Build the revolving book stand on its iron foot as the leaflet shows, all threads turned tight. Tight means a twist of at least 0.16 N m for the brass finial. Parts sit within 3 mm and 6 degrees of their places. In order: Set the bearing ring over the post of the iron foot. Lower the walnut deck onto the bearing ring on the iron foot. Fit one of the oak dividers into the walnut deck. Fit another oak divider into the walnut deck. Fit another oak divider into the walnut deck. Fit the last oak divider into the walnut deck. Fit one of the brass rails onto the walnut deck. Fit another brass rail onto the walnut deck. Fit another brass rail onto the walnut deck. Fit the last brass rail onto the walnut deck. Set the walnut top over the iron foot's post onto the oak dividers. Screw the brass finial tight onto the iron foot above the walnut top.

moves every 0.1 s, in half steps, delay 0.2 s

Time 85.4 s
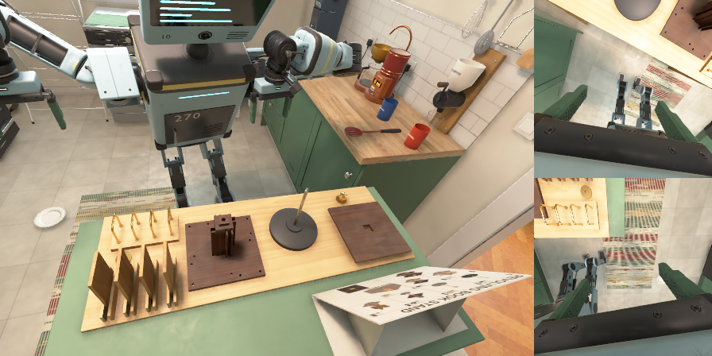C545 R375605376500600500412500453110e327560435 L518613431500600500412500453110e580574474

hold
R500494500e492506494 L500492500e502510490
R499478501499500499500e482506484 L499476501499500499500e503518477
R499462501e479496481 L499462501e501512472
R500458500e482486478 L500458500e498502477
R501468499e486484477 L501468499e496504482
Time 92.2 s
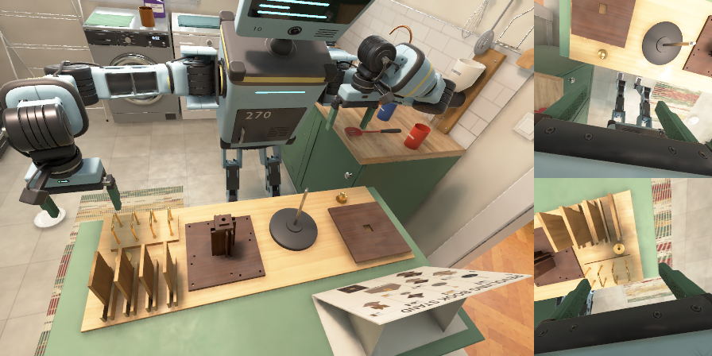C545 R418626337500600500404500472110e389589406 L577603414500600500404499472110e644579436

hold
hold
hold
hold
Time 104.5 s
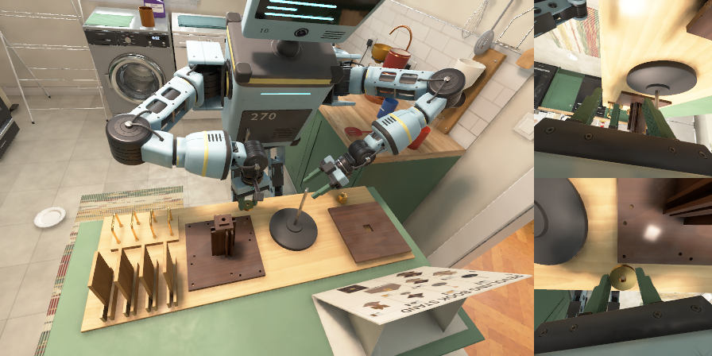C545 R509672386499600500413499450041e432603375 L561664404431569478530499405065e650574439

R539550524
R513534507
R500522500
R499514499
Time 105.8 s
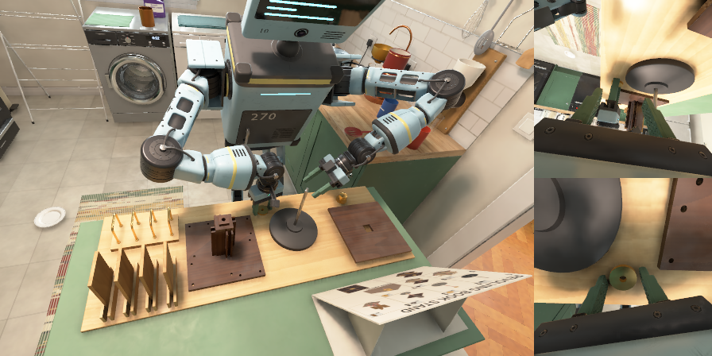C545 R521685392499600500413499450053e449614371 L560662403432569475535501406065e654577442

R481420477501508501522 L455486485499464499500e488578470
R473408460500510500500 L442486480500464500500
R464416451500510500500 L437494480500464500500
R460420444500508500500 L433502481499464501500
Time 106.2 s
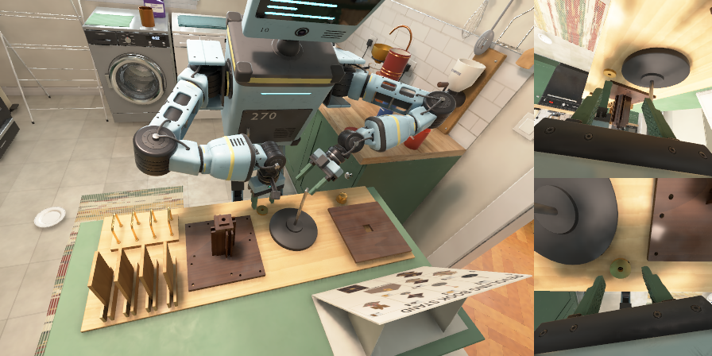C545 R519672390499600500412499452067e446606371 L553657401441570460556500417065e656596443

R456424440501508501500 L430508481499464501500
R455430438501508501500 L434514480500464500500
R452434435500508500500e453462520 L437518483500464500500
R449438429499510501500 L441524484499464499500
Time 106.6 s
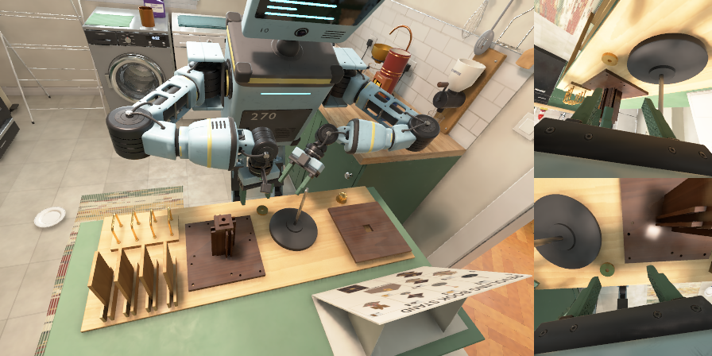C545 R511654379499600500409500458075e434596373 L539658396453570445576500435065e641609425

R448442428499510501500 L451528486499464499500
R447450424500512500500 L464532488499464499500
R444466424500514500500 L475536491500464500500
R456496442500512500500 L486538497500472500500
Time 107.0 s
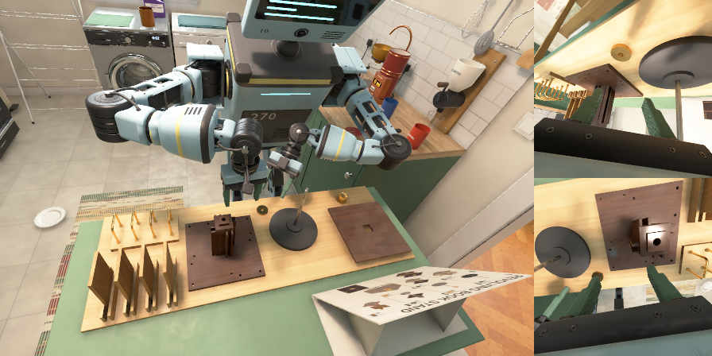C545 R500640364500600500406500465075e425589378 L526662393470570435591500458065e618622413

R478526471500508500500 L494538500500484500500
R495532491499504501500 L500526500
R500514497 L503510500500498500500
hold
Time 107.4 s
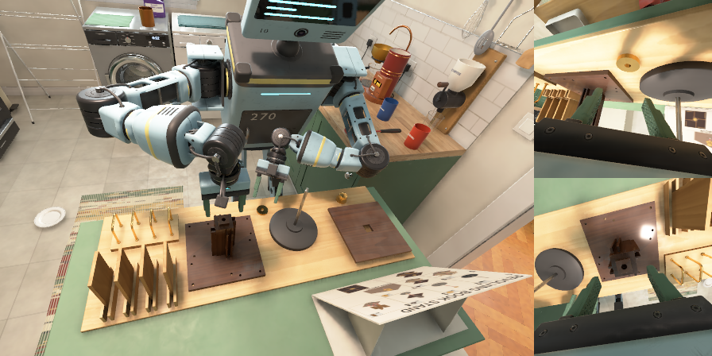C545 R490638352500600502404501473075e420590380 L522671392484570430597500478065e606631412

hold
L497532500500500500488
L496562498
L496562498
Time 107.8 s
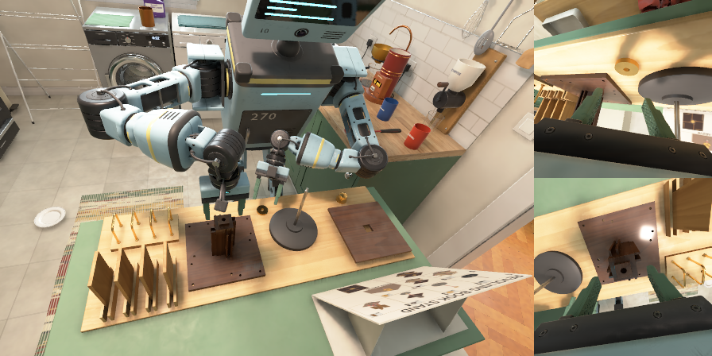C545 R490640352500600501404500473075e420591380 L523672392485570430598500479065e606631412

L499542499
L500522500
L500506500
hold
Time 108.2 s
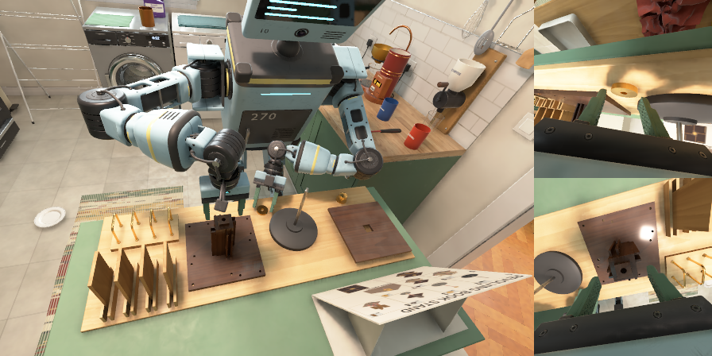C545 R490640352500600501404500473075e420590380 L522684391485570430598500479053e605636415

L500500500500500500477
hold
hold
hold
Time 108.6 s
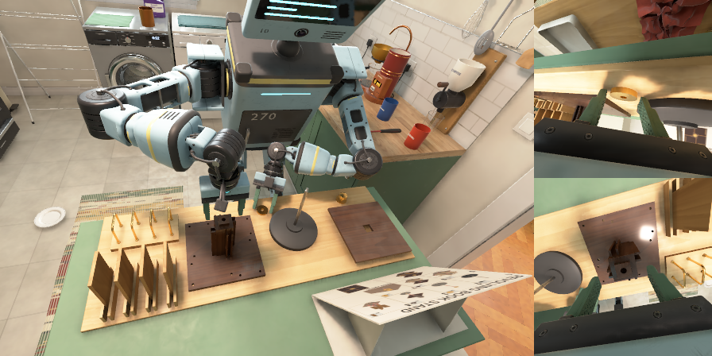C545 R490640352500600501404500473075e420590380 L522684391485570430598500479044e605637415

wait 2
Le496482490
Le486454474
Le480436464
Le474432464
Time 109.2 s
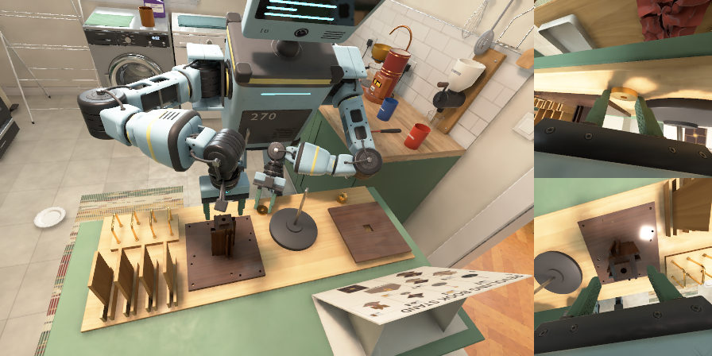C545 R491640352500600501404500473075e420590380 L522684391485569430598500479041e605635414

L501502501e468430467
Le464430471
L501502501501500499500e460432475
Le457432481
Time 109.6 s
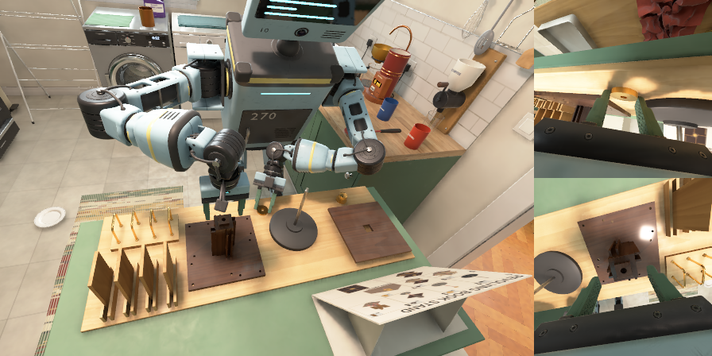C545 R490640352500600501404500473075e420590381 L522684391484569429598500479041e599621407

Le452432485
Le448432489
L501502501e444434493
L504488502501504499500e463442499
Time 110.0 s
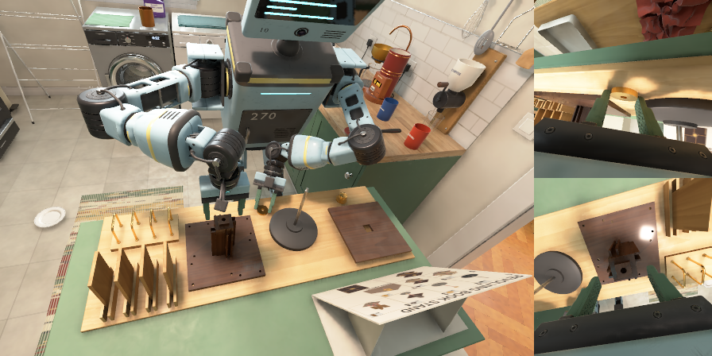C545 R491640352500600500404500473075e420590381 L522684391484569430598500479041e590606402

L503460500501508499500e503446500
L502426496500516500500
L507404493500526500500
L516396488500534500500
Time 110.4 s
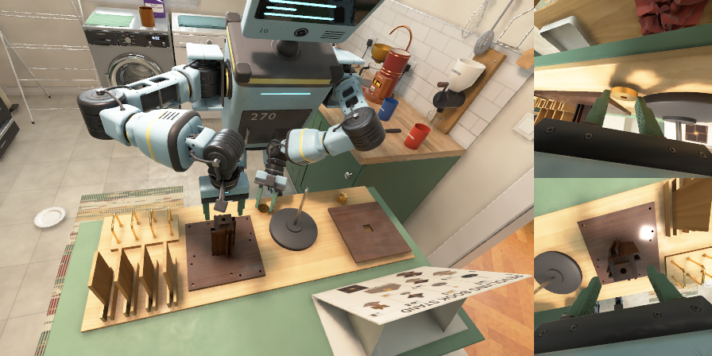C545 R490640352500600501404500473075e420590380 L522680391483570430597500476041e584593401

L523396481500536500500
L530400474500534500500
L535402467500534500500
L535408461501536501500
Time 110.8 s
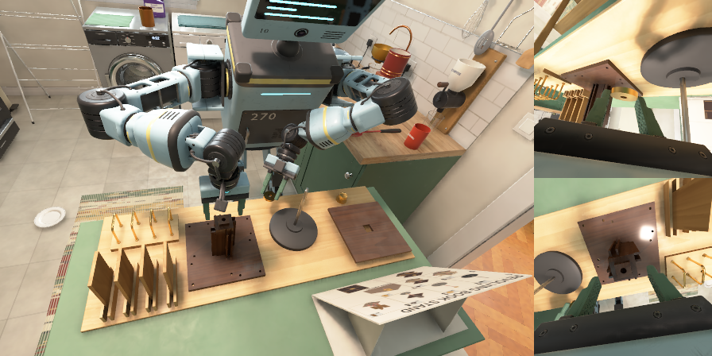C545 R490640352500600501404500473075e420590380 L525659389468570436589500454041e599570407

L534412451501536501500
L532420447500536500500
L534428446499538501500
L536442457501540501500
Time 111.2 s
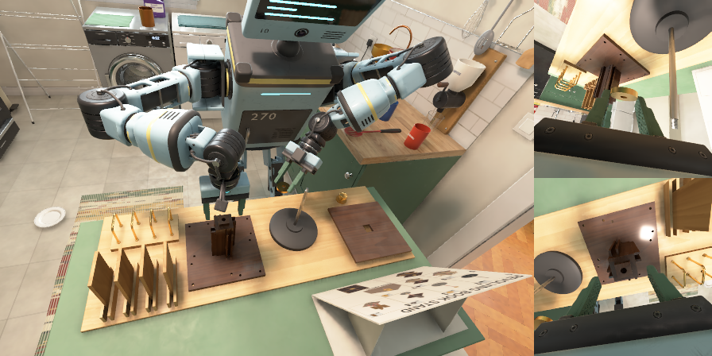C545 R491640352500600501404500473075e420591380 L533638380452570447574500433041e615549423

L544458480501538501500
L547476503500538500500
L545498518500538500500e545518510
L532516522501532501500e550534497
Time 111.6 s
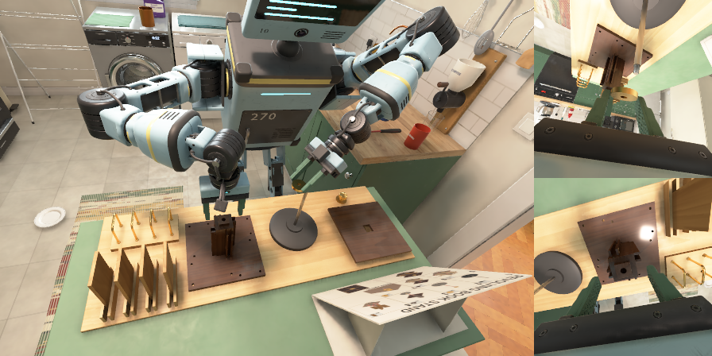C545 R490640352500600501404500473075e420590380 L541625372438570463552500414041e616537435

L515528513501520501500e537538487
L503526503500510500500e519528485
L499514501e507514490
Le503504497
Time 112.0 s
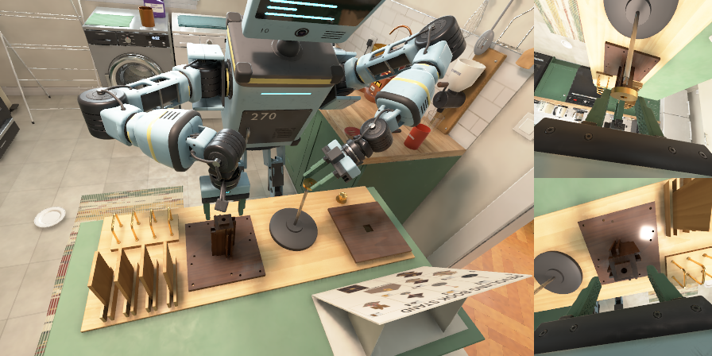C545 R491640352500600501404500473075e420590380 L549628375431569478531500405041e625543435

hold
hold
L497502500
L496504498e502506496
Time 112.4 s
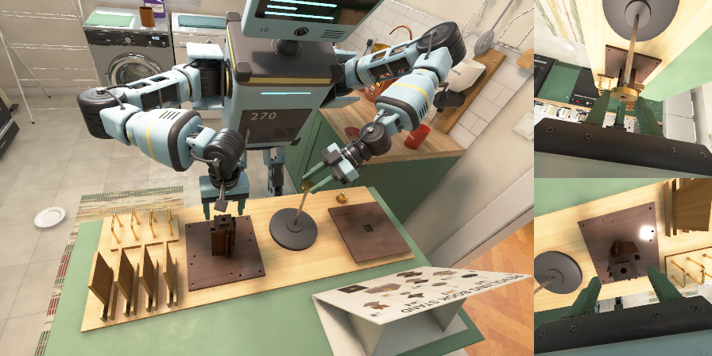C545 R490640352500600501404500473075e420590381 L548630375431569479529500404041e626545434

R500500500 L497508500e506512494
L500510500e506512494
L500512500e504512493
L500510500e503510494
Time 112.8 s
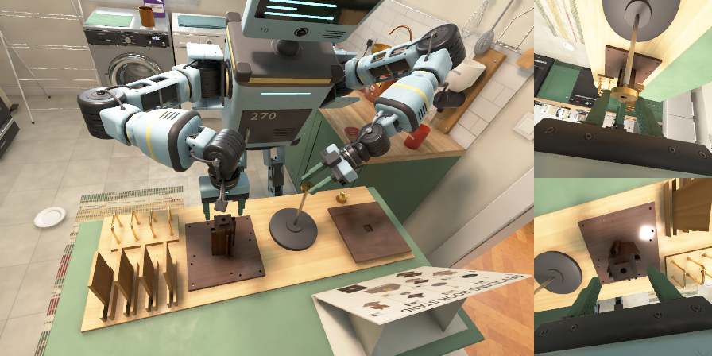C545 R490640352500600501404500473075e420590381 L548631375431569479529500404041e626546433

L500506500e502506496
Le497502497
hold
hold
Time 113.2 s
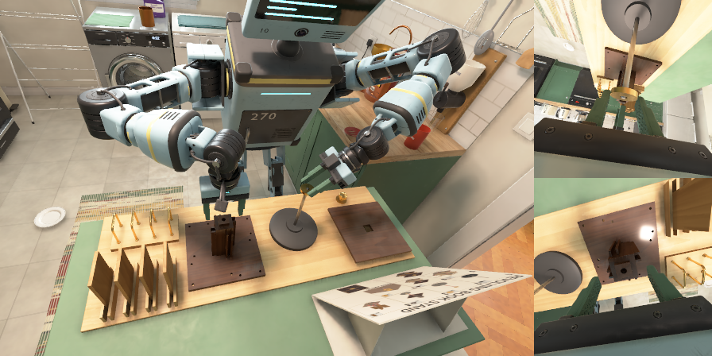C545 R491640352500600501404500473075e420590380 L548633375431569479529500404041e627548432

L500500500
L500502500
L500508500
L500512500
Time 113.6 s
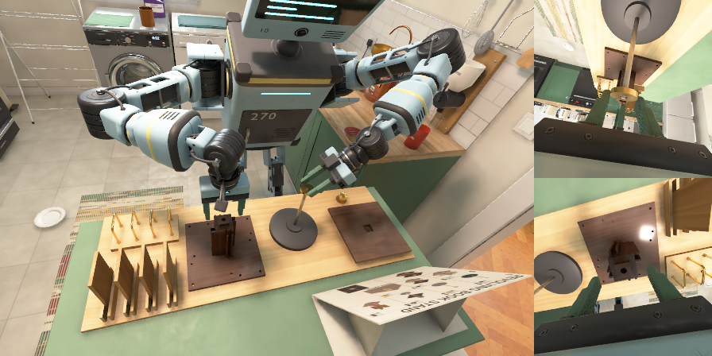C545 R491640352500600501404500473075e420590380 L548633375431569479529500404041e627548432

hold
hold
hold
R500528500500500500485 L500530500
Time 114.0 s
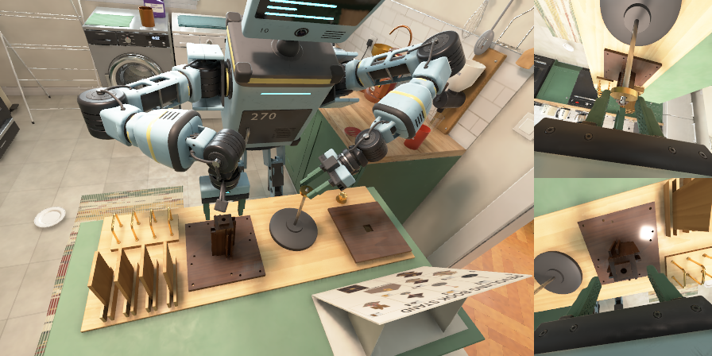C545 R491640352500600501404500473075e420590381 L548635375431569479529500404041e627549431

R499552499 L500562500
R499552499e496516501 L500576500
R499530499500500500476 L500570500
R501514501 L500570500
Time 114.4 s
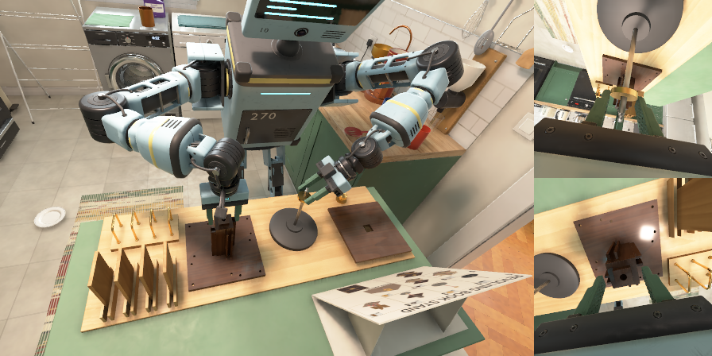C545 R490647352500600501404500473060e420593380 L548644375431569479529500404041e628554428

L500572500
R500506503 L500572500
L501572499
L501572501
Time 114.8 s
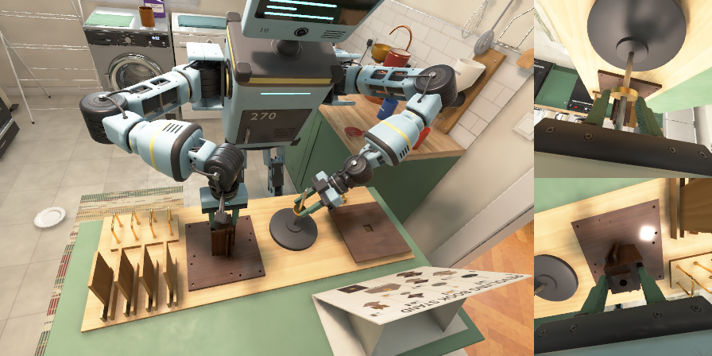C545 R490649352500600500404500473048e420594380 L548659375431570479529500404041e630567422

L501566501
L500548500
L500528500
hold
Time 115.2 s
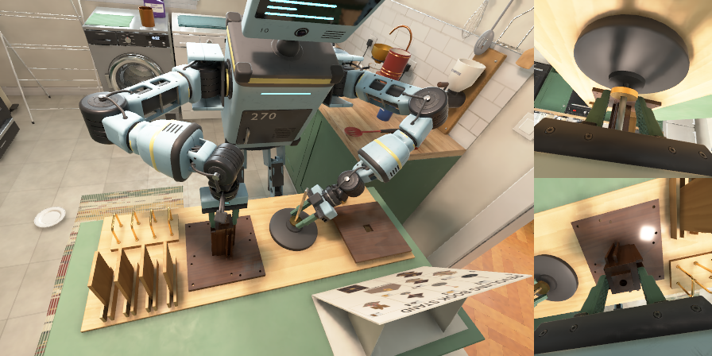C545 R490649352500600500404500473048e420594380 L548674375431570479529500404041e631581418

L500502500
hold
hold
L500502500500500500515
hold
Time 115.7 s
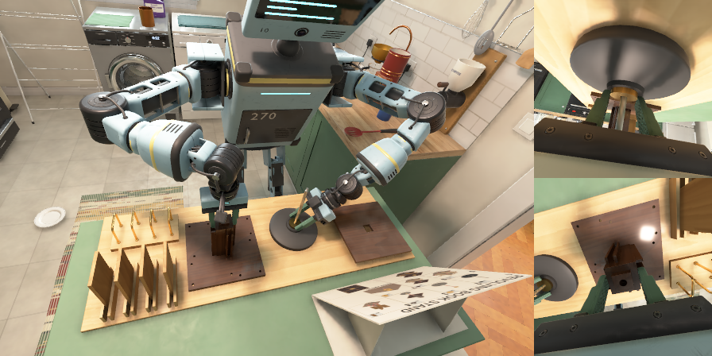C545 R490649352500600500404500473048e420594380 L548676375431569479530500404041e632584417

hold
hold
L500486500
L500462500
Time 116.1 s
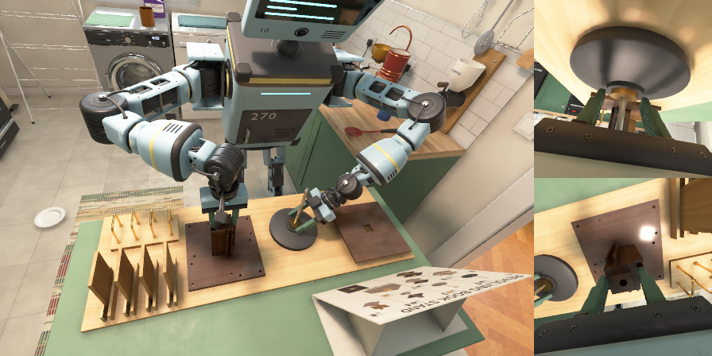C545 R490649352500600500404500473048e420594380 L548677375431569479530500404056e632585417

R500492503 L501448499500506497500
R501468501 L506448503502514493500
R503432500 L511456506503522489500
R507402502 L521468508503528486500
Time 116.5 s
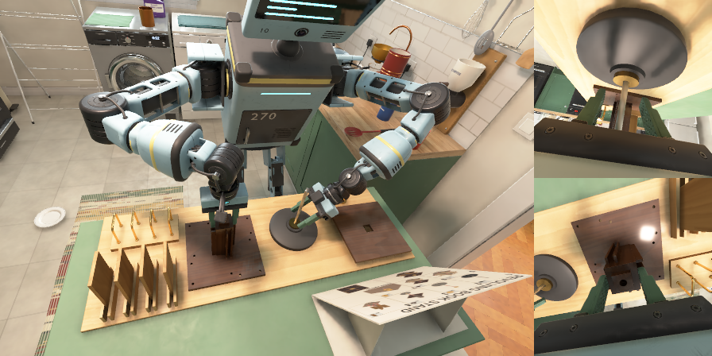C545 R490648352499600501404500473048e420594381 L548669375432570481526500404056e631578418

R515386505e516450496 L532480508502532484500
R525384509e523444495 L542486510502532484500
R535392514e533448491 L552488511502532484540e498482507
R545400518e543450490 L561488509500534483540e512490513
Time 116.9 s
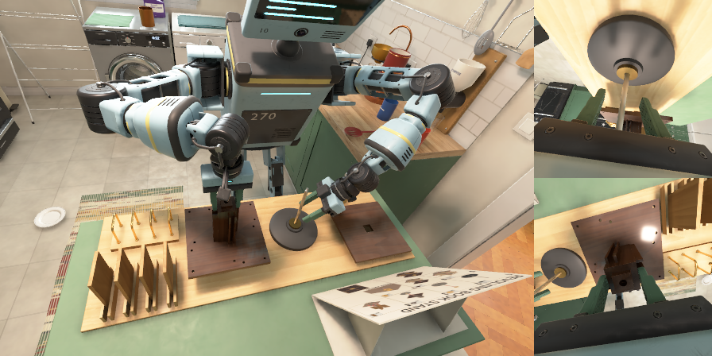C545 R492628353499600501404500473048e422586380 L554662377437578496505499400056e626566419

R555406523e551450490 L568492510499534482540e525504515
R563412526e558438494 L573494510498532483540e532506519
R571420529e562430502 L578496509496532484540e538510522
R578428533e571434502 L583498509495534486540e539518524
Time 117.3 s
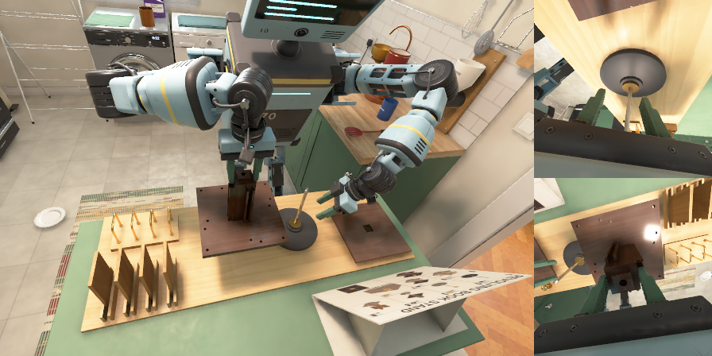C545 R501609356500600501404500473048e431575378 L565660379447584509483500401056e628564422

R584440536e575434509 L586500509495532486534e542522524
R591448538e580440512 L588502508493532484500e542526526
R592460539497502500500e586458509 L586504506492532486500e542528526
R597472541e590472508 L585506508492532486500e540530528
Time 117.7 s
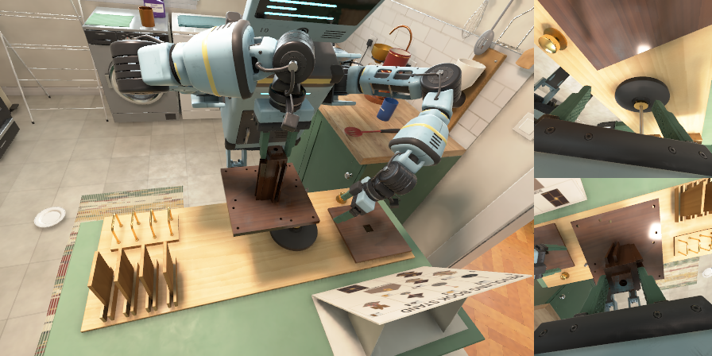C545 R520592364500600501404500473048e446560378 L586659381462591518457500410104e637567427

R597490541e589480509 L585506505492532486500e539530529
R594512540e585494508 L583510506490534487500e539534529
R570528530e561506503 L579512505489534488500e539536532
R534534515e528510498 L575514503488532487500e533532535
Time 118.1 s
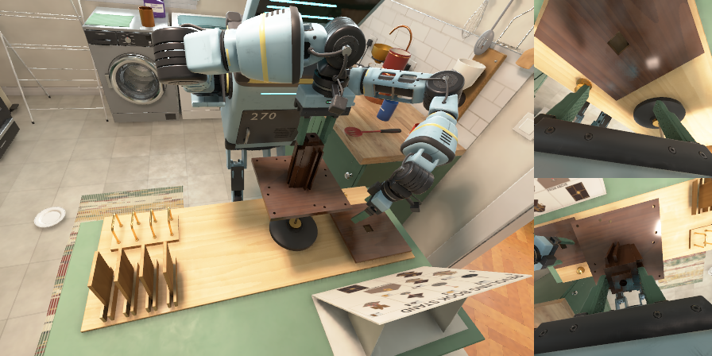C545 R541588373500600500403500474048e466553380 L605661382477595519436500423104e646574433

R506524503e504508496 L569514503486532488500e529528533
R496510501e497504497 L561516503488532490500e526528530
R497500500 L555518503486532491500
L548520501485532493500
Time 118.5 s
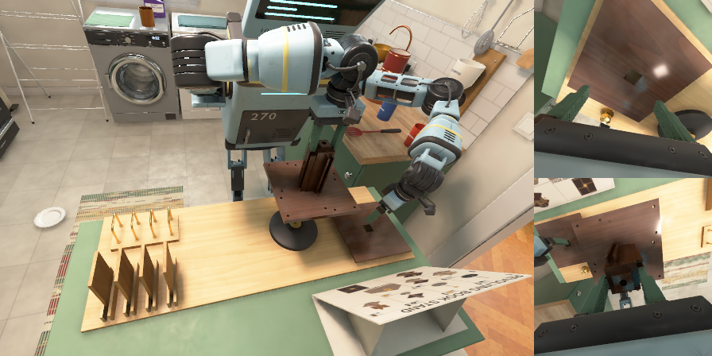C545 R548595376500600500403500474048e474555380 L621664383489598514419500441104e654581441

L537522498485532493500
L526522498485532493500
L516526499487528495500
L507530499492516497500
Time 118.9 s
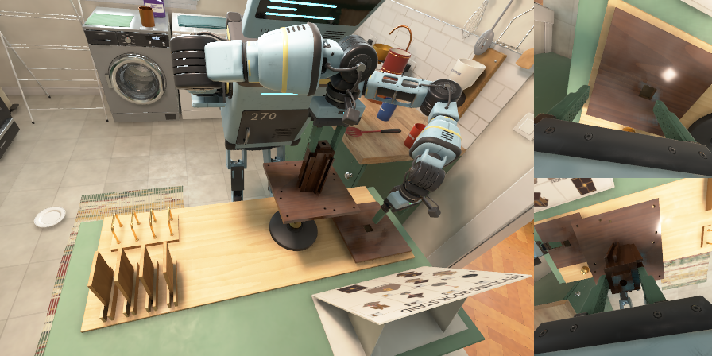C545 R548595376500600500403500474048e474555380 L631668383498600505407499463104e658585447

L503526500496508498500
L500512500
hold
hold
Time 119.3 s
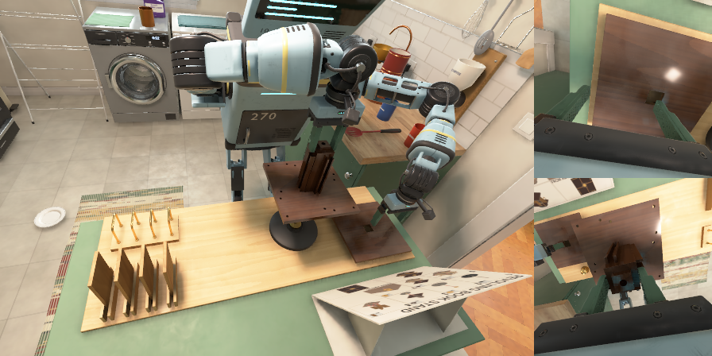C545 R548595376500600500403500474048e473555380 L632674383500600500403500474104e659587448

hold
R501500501
R500506503503500500500
R500510503
R500512500
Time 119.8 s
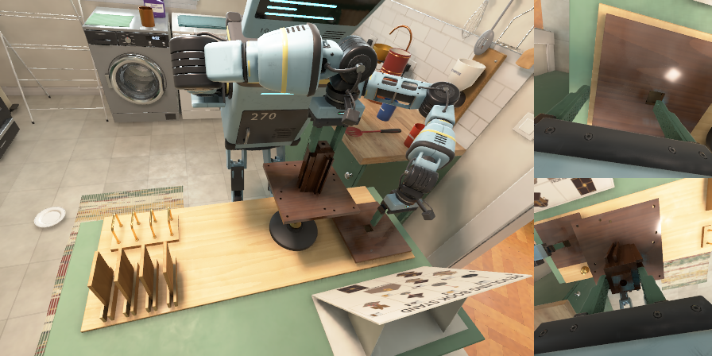C545 R548596376500600500403500474048e474555380 L632674383500600499404500474104e659587448

R500512500
R499512501
hold
R500506500
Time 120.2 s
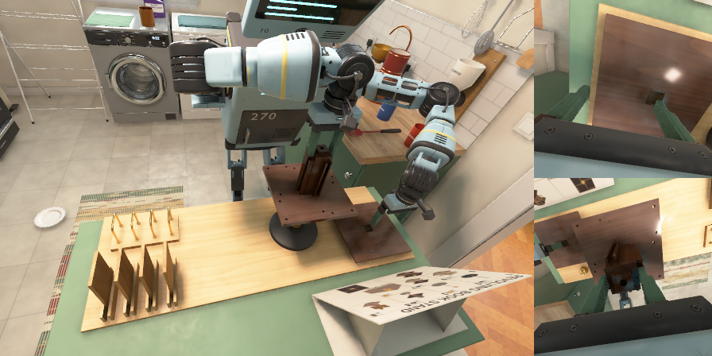C545 R548599376500600501403500474048e473557379 L632674383500600499404500474104e659587448

hold
hold
R500498500
R500492500
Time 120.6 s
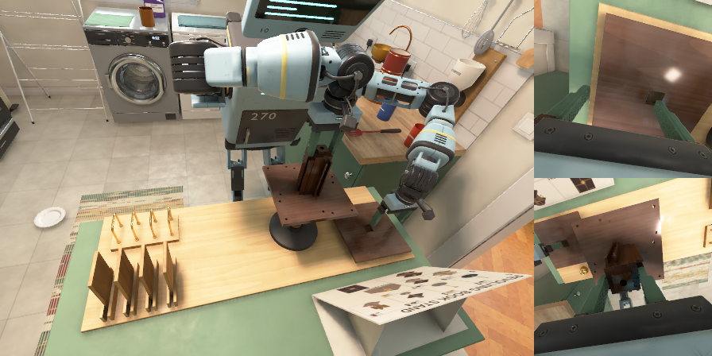C545 R548599376500600501403500474048e473557379 L632674383500600499404500474104e659587448

hold
R500492503
hold
hold
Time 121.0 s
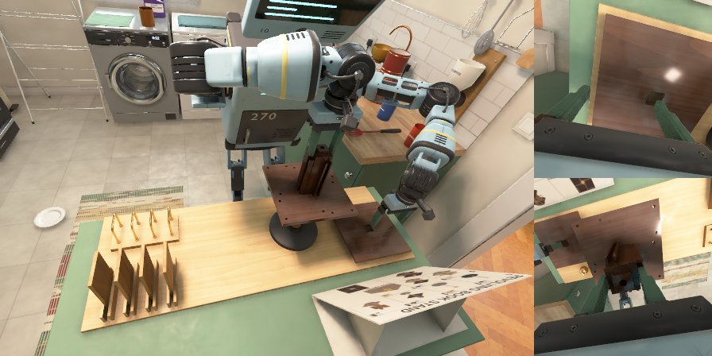C545 R548598376499600501403500474048e473557379 L632674383500600499404500474104e659587448

R499498499
R499500499
R500504500
R500506500
